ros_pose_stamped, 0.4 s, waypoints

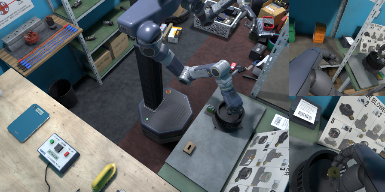R 562 -204 1046, 0 0 -100, 93 -37 0, 21, tips 15 29 124, 24 65 125, 7 65 125, -10 43 56, -22 41 51. L 404 248 1156, -2 -82 -57, -100 2 1, 80, tips 15 1 125, 24 -94 125, 6 -94 125, -10 -40 66, -21 -39 59. Base. Camera 635 -886 2060, -40 41 -82, 80 59 -10
right_pose: {position: {x: 0.5615, y: -0.2042, z: 1.0456}, orientation: {x: 0.828, y: 0.561, z: 0.001, w: 0.001}}
right_gripper: {position: 0.0210}
right_thumb: {thumb_x: 0.0150, thumb_y: 0.0288, thumb_z: 0.1240}
right_index: {index_x: 0.0239, index_y: 0.0650, index_z: 0.1250}
right_middle: {middle_x: 0.0066, middle_y: 0.0646, middle_z: 0.1249}
right_ring: {ring_x: -0.0100, ring_y: 0.0430, ring_z: 0.0560}
right_little: {little_x: -0.0218, little_y: 0.0414, little_z: 0.0508}
left_pose: {position: {x: 0.4036, y: 0.2478, z: 1.1564}, orientation: {x: 0.621, y: -0.634, z: 0.320, w: 0.333}}
left_gripper: {position: 0.0800}
left_thumb: {thumb_x: 0.0152, thumb_y: 0.0009, thumb_z: 0.1248}
left_index: {index_x: 0.0240, index_y: -0.0941, index_z: 0.1255}
left_middle: {middle_x: 0.0063, middle_y: -0.0943, middle_z: 0.1250}
left_ring: {ring_x: -0.0098, ring_y: -0.0404, ring_z: 0.0659}
left_little: {little_x: -0.0209, little_y: -0.0388, little_z: 0.0594}
base: {forward: 0.0000, left: 0.0000, turn_left: 0.000}

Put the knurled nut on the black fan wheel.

right_pose: {position: {x: 0.5630, y: -0.2059, z: 1.0402}, orientation: {x: 0.828, y: 0.561, z: 0.001, w: 0.001}}
right_gripper: {position: 0.0061}
right_thumb: {thumb_x: 0.0166, thumb_y: 0.0418, thumb_z: 0.1211}
right_index: {index_x: 0.0227, index_y: 0.0580, index_z: 0.1232}
right_middle: {middle_x: 0.0064, middle_y: 0.0584, middle_z: 0.1228}
right_ring: {ring_x: -0.0103, ring_y: 0.0424, ring_z: 0.0563}
right_little: {little_x: -0.0214, little_y: 0.0414, little_z: 0.0508}
left_pose: {position: {x: 0.4033, y: 0.2477, z: 1.1565}, orientation: {x: 0.621, y: -0.634, z: 0.320, w: 0.333}}
left_thumb: {thumb_x: 0.0153, thumb_y: 0.0013, thumb_z: 0.1243}
left_middle: {middle_x: 0.0063, middle_y: -0.0946, middle_z: 0.1250}
left_ring: {ring_x: -0.0099, ring_y: -0.0404, ring_z: 0.0658}
left_little: {little_x: -0.0206, little_y: -0.0388, little_z: 0.0594}
base: {forward: 0.0000, left: 0.0001, turn_left: 0.000}
